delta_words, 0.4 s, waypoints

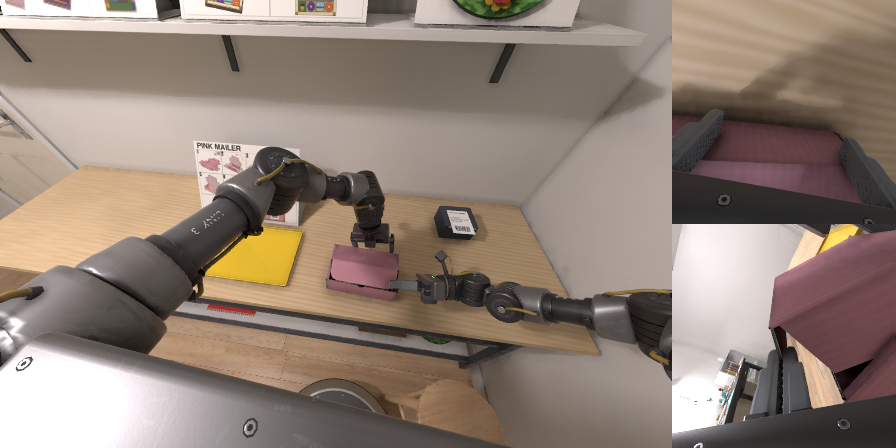R 160 581 288, -99 8 10, 13 77 63, 2. L 132 649 449, 21 98 0, 96 -20 -21, 110. Base. Head 11 49. Camera 700, 0 75 66, 100 0 0

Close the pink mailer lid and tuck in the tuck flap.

R up 28 away 2 tipnear 25 tipleft 5 open 13 L near 1 tipaway 0
